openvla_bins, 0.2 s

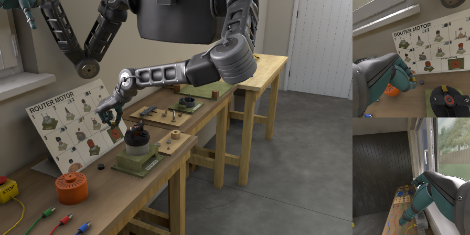R -489 -294 988, 23 87 -44, -75 -14 -65, 96, tips 15 -12 123, 21 106 124, 4 106 125, -13 107 122. L -232 21 1201, 4 79 61, 100 2 -9, 2, tips 15 -33 124, 16 -56 125, 7 -45 63, -10 -43 55. Base. Camera 1548, -1 -92 -40

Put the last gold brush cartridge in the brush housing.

128 128 128 128 128 128 255 128 128 128 128 128 128 128 128 128 128 128 128 135 117 126 130 156 141 0 128 128 128 128 128 128 128 128 128 128 128 128 128 128 128
